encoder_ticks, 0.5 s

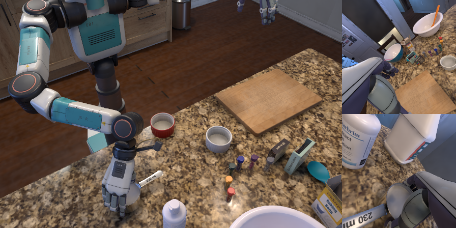R joints 79 28 -80 68 41 -89 90, 686 -223 37, -1 1 -100, 64 -77 -1, 73, tips 14 6 123, 21 98 121, 3 88 123, -12 91 120, -28 91 104. L joints 99 66 -56 97 79 -97 27, 516 368 361, 0 0 -100, -100 0 0, 93, tips 15 10 122, 21 -103 119, 4 -105 123, -13 -106 119, -28 -102 98. Torso joints 433. Camera 1078 -328 774, -58 39 -71, 56 83 -1
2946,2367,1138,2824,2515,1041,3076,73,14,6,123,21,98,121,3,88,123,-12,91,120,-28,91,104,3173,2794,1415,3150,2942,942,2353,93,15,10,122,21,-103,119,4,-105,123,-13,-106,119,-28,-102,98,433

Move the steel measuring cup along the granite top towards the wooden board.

3007,2275,1153,2800,2540,923,3121,58,17,36,118,20,85,123,4,77,122,-12,89,120,-28,90,104,3172,2795,1414,3151,2942,943,2353,93,15,10,122,21,-103,119,4,-105,123,-13,-106,119,-28,-102,98,433
